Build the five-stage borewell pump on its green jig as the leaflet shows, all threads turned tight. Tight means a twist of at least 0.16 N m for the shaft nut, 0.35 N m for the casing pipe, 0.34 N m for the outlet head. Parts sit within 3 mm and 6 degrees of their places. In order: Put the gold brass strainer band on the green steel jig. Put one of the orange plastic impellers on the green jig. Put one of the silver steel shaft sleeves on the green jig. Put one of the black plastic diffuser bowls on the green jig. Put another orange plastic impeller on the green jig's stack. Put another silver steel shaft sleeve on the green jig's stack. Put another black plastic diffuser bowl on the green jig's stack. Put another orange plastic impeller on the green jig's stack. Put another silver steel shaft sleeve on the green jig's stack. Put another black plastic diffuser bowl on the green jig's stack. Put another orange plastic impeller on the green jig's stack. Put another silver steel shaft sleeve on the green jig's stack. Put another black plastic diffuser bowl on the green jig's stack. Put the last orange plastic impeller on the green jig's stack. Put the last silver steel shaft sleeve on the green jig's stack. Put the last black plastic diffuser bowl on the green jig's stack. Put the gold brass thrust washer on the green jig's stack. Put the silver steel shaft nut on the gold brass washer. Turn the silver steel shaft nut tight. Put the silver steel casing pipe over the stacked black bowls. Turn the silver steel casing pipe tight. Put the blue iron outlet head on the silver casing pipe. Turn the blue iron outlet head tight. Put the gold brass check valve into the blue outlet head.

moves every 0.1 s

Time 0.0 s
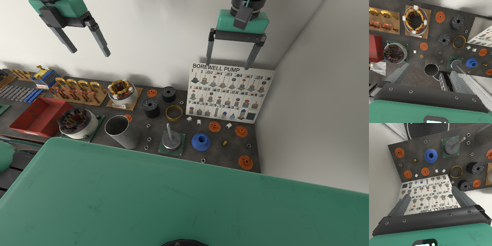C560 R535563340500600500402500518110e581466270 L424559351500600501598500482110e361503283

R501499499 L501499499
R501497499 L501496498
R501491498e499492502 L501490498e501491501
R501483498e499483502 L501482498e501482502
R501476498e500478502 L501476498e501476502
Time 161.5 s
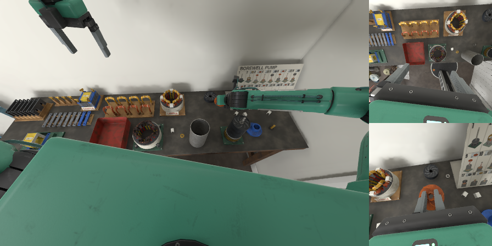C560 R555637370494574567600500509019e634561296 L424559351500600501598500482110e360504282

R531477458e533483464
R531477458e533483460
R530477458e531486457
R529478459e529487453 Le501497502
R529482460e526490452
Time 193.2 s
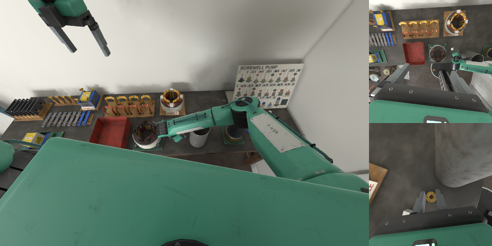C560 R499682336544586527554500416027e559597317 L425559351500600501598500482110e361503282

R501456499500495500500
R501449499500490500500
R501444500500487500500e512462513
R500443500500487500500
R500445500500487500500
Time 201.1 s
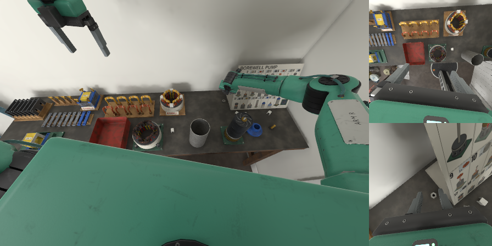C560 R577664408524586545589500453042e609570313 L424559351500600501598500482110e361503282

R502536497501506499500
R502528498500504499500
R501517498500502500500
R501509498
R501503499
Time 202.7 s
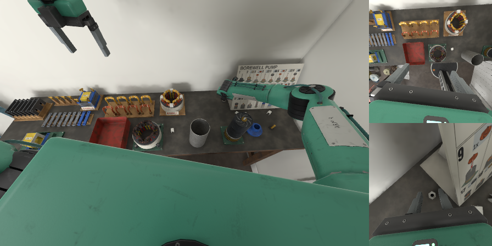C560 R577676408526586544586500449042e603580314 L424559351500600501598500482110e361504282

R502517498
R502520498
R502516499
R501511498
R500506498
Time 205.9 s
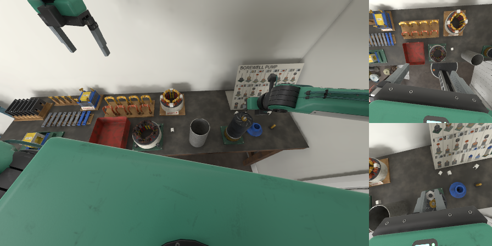C560 R579622342498586551600500503021e652542269 L424559351500600501598500482110e361503283

R501505473500493500500e509503481
R501518487500495500500
R500518495
R500511498
R500504499
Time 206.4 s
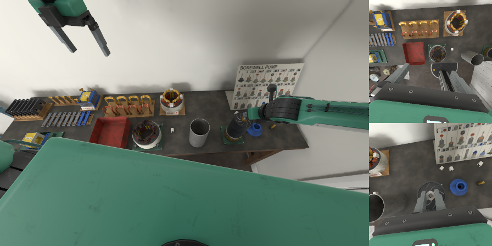C560 R579628337495586551600500509021e655545264 L424559351500600501598500482110e361503282

R500502498
hold
R500500499
hold
hold
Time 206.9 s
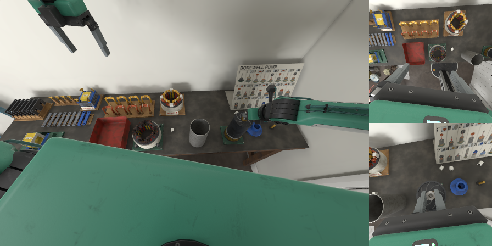C560 R579629337495586551600500509021e655546265 L424559351500600501598500482110e361503283

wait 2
R500500499
R499502499
R499504499
R500505499
R500505499
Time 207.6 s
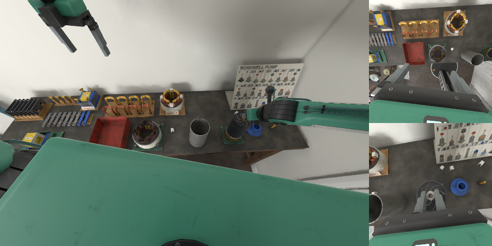C560 R578630337495586551600500509021e655547265 L424559351500600501598500482110e361503283

R500505499
R500505499
R500505499
R500499499
hold
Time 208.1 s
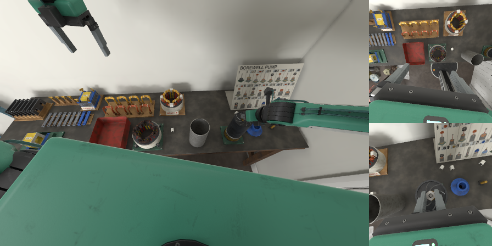C560 R579632338495586552600500509021e654548266 L424559351500600501598500482110e361503283

hold
hold
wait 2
R500499499500500500519
hold
hold
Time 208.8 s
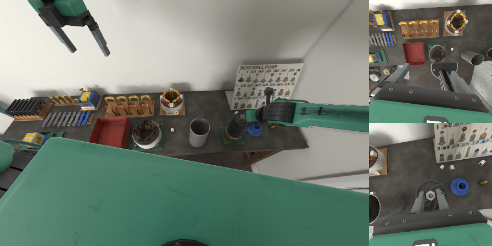C560 R579632337496586551600500509040e654548266 L424559351500600501598500482110e361503283

hold
R500500499499500500500
R500501498491500499500
R501501498481500498500
R501501498472500497500e485486528
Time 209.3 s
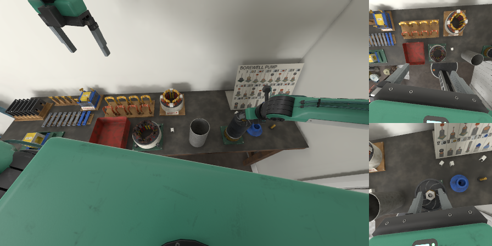C560 R579633337497592540600500509040e652544270 L424559351500600501598500482110e360503283

R500501497468500497500
R499501495472500498500
R499500496481500498500
R499499496490500499500
hold
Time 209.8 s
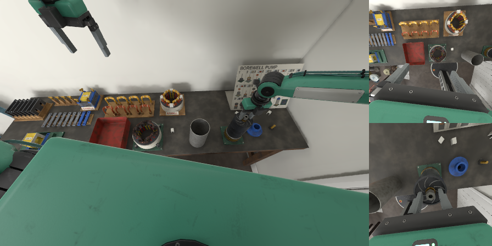C560 R579634336500600500600500509040e645541282 L424559351500600501598500482110e361504282

hold
R501500499
hold
hold
R500500500
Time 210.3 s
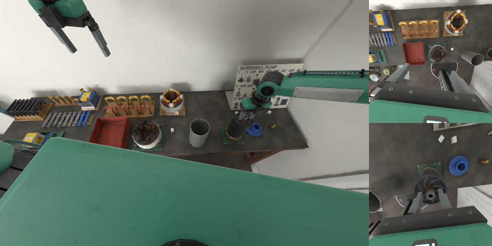C560 R579634336500600500600500509040e645541282 L424559351500600501598500482110e360504282

hold
R501500499
hold
hold
hold
R500499498500500500471
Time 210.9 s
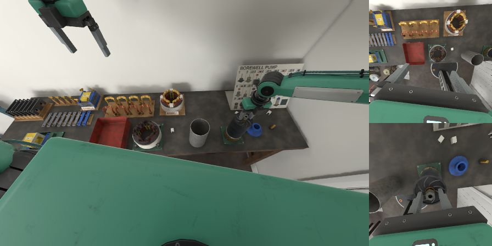C560 R579634336500600500600500509040e645542282 L424559351500600501598500482110e360504282

R501499498500504500500
R501499498501522500500
R501499499501543500500
R501499499500554500500e499501501
R501499499500556499500
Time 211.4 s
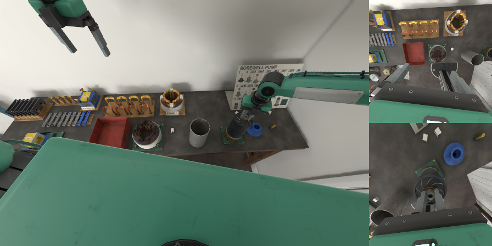C560 R579634336499600500591500459021e645542282 L424559351500600501598500482110e361503282

R501499499500556499500
R501499499500557499500e500501501
R502499499500556499500
R502499499500555499500e497499503
R502499499500555499500
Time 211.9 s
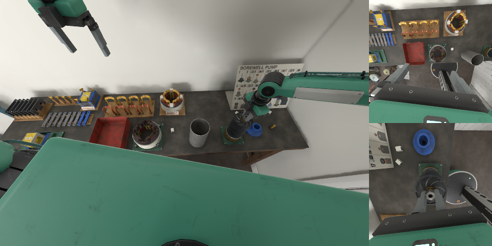C560 R579634336499600500523500403021e646543281 L424559351500600501598500482110e361504282

R501499499500556499500
R501499499500556499500e498500503
R501499499499556499500
R501499499499556499500e498499503
R502499499500557499500
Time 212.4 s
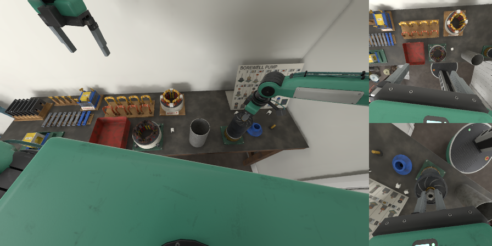C560 R579634336499600500422500437021e646543281 L424559351500600501598500482110e361503282

R501499499500556499500e500500501
R501499499500556499500
R501499499500556499500e498500503
R501499499500556499500
R502499499500556499500e498500502
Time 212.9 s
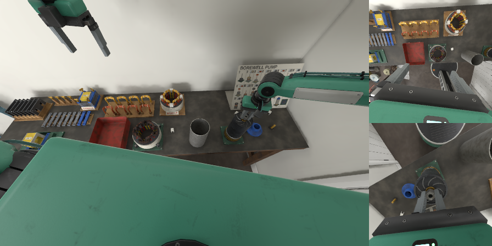C560 R579634336500600500406499534021e646544281 L424559351500600501598500482110e361503282

R502499499500555499500
R502499499500556499500e499500502
R501499499500556499500
R501499499500557499500e498500503
R501499499500552499512
